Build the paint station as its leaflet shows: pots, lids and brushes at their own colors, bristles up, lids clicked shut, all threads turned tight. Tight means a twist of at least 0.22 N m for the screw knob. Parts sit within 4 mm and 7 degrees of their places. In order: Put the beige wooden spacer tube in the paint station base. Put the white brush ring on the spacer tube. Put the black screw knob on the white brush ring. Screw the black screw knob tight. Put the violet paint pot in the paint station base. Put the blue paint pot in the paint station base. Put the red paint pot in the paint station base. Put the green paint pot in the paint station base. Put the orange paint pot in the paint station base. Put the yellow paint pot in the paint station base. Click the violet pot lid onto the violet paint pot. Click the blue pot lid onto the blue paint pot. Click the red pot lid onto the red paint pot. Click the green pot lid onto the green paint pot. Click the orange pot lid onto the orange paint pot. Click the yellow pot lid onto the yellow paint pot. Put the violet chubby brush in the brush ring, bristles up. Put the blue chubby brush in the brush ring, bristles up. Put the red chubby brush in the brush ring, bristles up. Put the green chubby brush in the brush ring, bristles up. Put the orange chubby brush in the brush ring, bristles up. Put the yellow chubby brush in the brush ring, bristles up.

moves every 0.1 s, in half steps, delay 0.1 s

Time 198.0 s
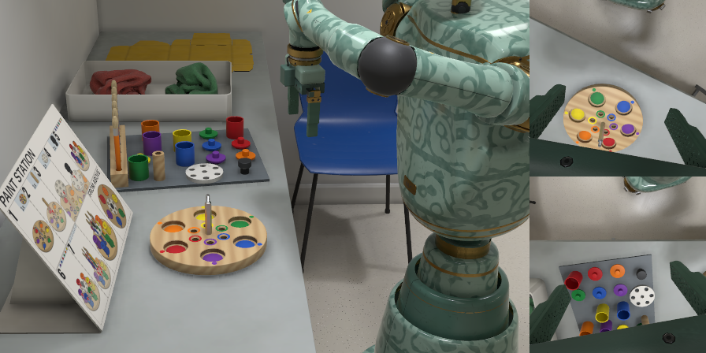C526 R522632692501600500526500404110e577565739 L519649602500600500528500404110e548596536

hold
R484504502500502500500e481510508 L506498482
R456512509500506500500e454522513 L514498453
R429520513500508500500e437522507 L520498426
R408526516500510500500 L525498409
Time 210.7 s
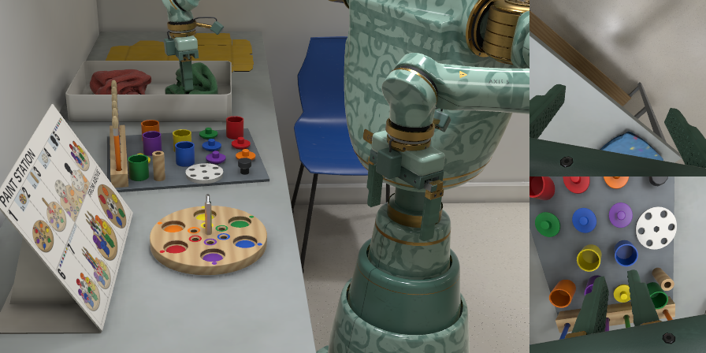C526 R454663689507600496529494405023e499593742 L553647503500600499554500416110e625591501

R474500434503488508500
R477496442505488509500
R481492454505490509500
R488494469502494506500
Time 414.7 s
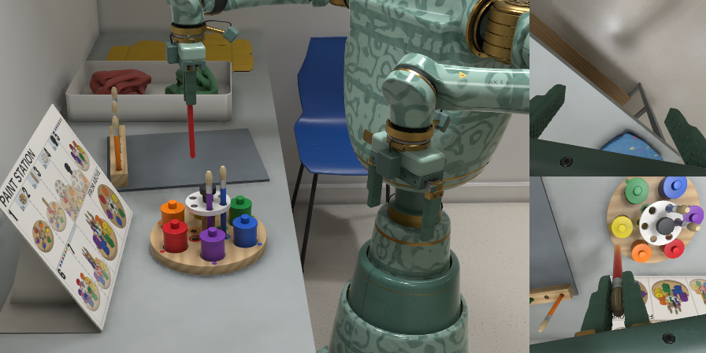C526 R463642610500600501525501403012e469603680 L553647502500600499554500416110e625591501

R513502393498498501500e518504397
R511524405
R506548439497498500500
R501558476
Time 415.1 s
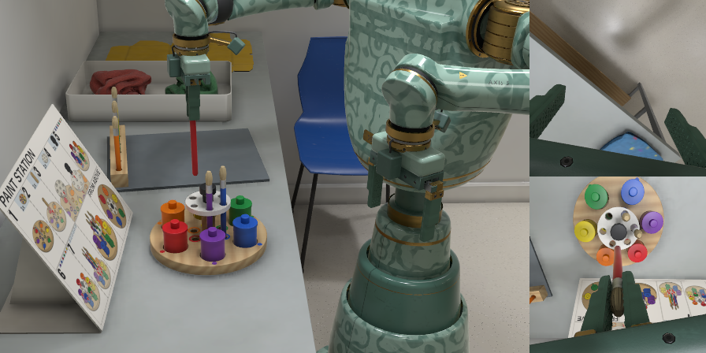C526 R466643588500600501526501403012e472603658 L553647502500600499554500416110e625591501

R499542498
R500516503
hold
hold
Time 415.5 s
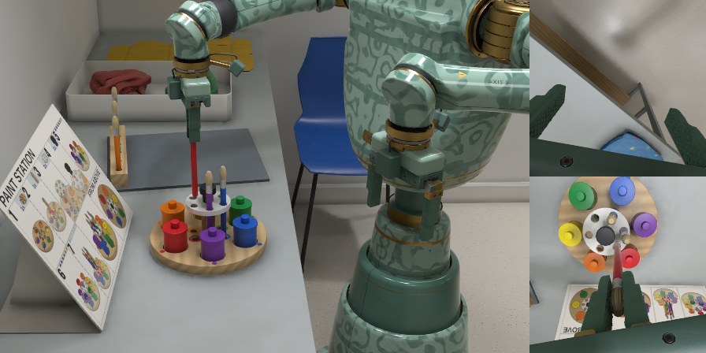C526 R466651585500600500527500404012e474609655 L553647503500600499554500416110e625591501

R500514503500500503500
R501528504501500504500
R504532505
R504530502
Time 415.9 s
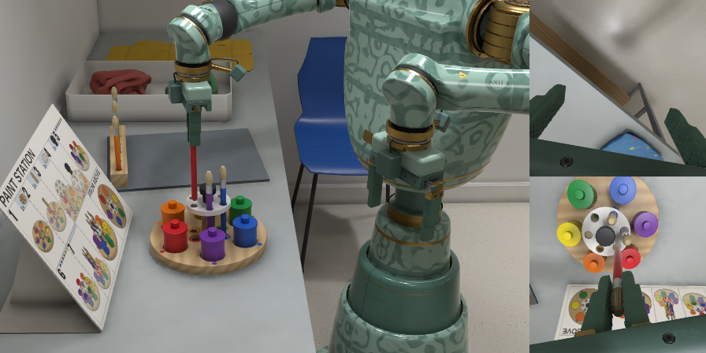C526 R467654585498600500527501404012e474610656 L553647502500600499554500416110e625591501

R500540500
R500554500e514542502
R498562501
R501564502
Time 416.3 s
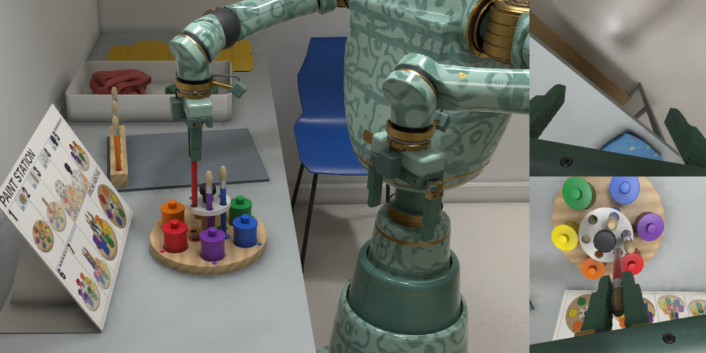C526 R467662585498600500527501404012e476616656 L553647502500600499554500416110e625591501

R501554502
R500540500
R500528500
R501522502
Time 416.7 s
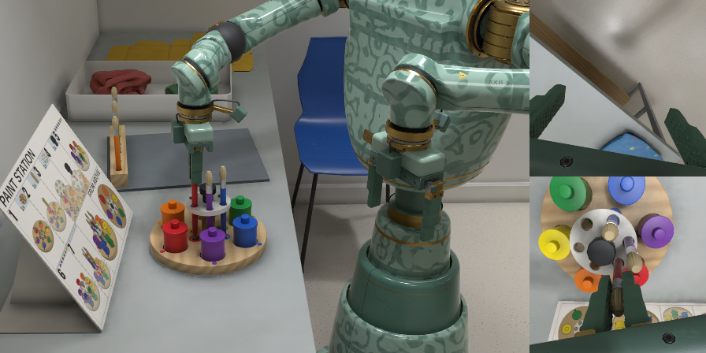C526 R467674585498600500527501404012e479623656 L553647502500600499554500416110e625591501

R501514502
hold
hold
hold
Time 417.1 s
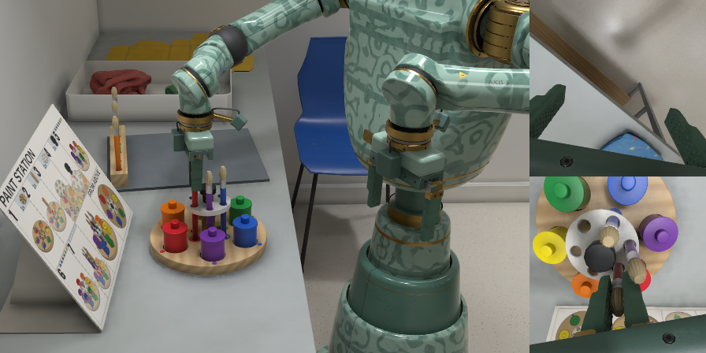C526 R467677585498600500527501404012e480625656 L553647502500600499554500416110e625591501

R500498500500500500513
hold
hold
hold
hold
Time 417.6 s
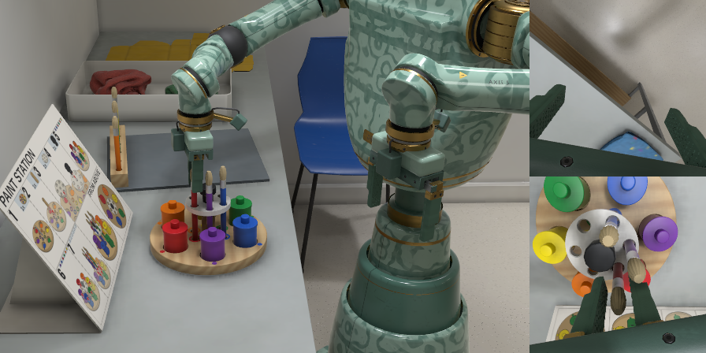C526 R467677585498600500527501404025e480625656 L553647502500600499554500416110e625591501

hold
hold
hold
R501494502
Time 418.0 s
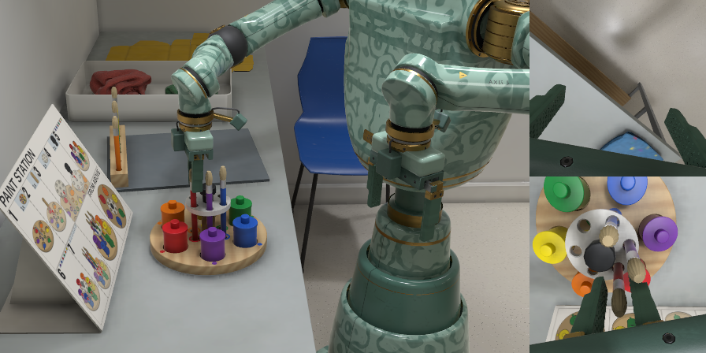C526 R467677585498600500527501404025e480625656 L553647502500600499554500416110e625591501

R501468502
R500436503
R500408503
R496396511
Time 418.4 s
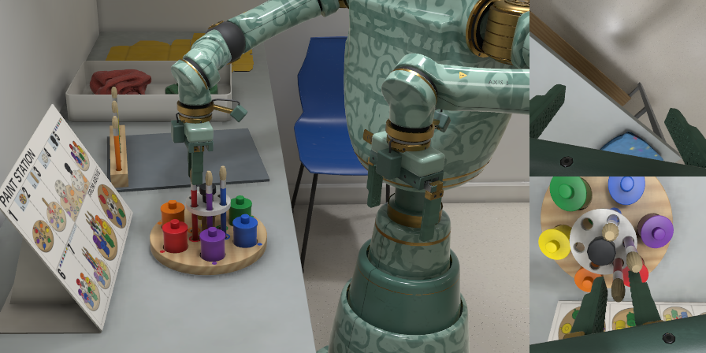C526 R467671585498600500527501404025e478622657 L553647502500600499554500416110e625591501

R480410539
R460436569500500500503e474466561
R446464590e479486577
R443482599e486496585
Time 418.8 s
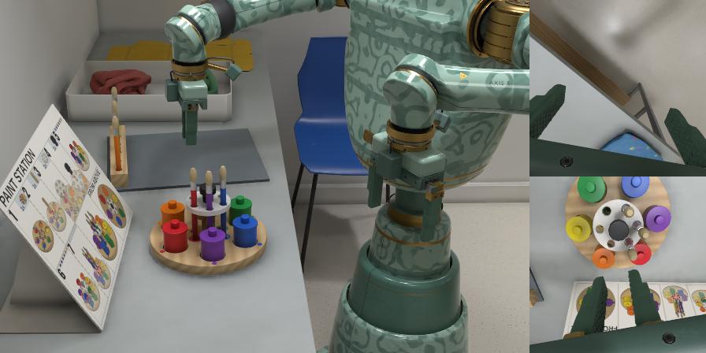C526 R463653593497600500527500404027e472611663 L553647502500600500554500416110e625591501

R441494603e492500587
R441500603500502497500e498502585
R441502603e503502582
R442504601502500499500e505502575
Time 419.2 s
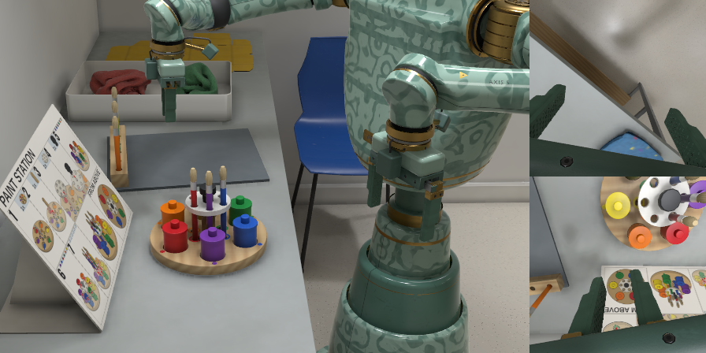C526 R450650613498600499527500404028e470611682 L553647502500600500554500416110e625591501

R442502601503500500503e509500569
R442502601e512502564
R441500600
R442502601
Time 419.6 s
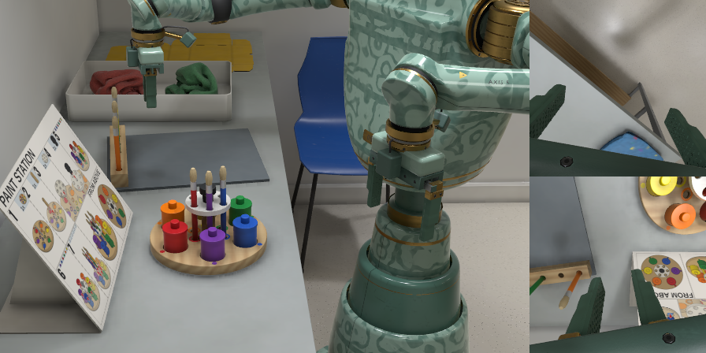C526 R438651634498600500526500404031e472611697 L553647502500600499554500416110e625591501

R442502601
R441502600500502500500
R441502600
R443506599
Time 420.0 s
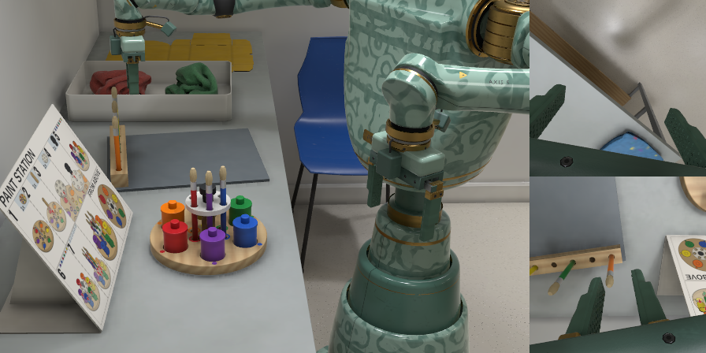C526 R426652655499600500526500403031e475610707 L553647502500600499554500416110e625591501

R443516599502500499500
R448526592
R462542565
R479552534
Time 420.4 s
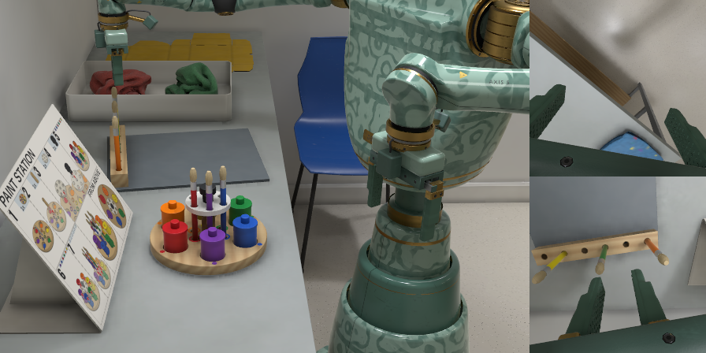C526 R414655676500600500526500403031e476610710 L553647502500600499554500416110e625591501

R491538512
hold
hold
hold
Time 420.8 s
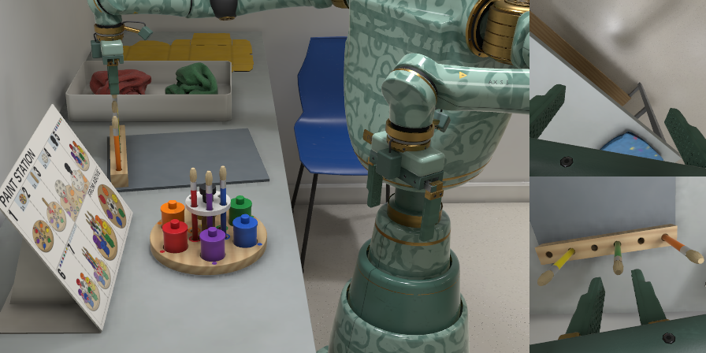C526 R411662680500600500526500403031e477612710 L553647502500600499554500416110e625591501

hold
hold
R500520500
R500540500
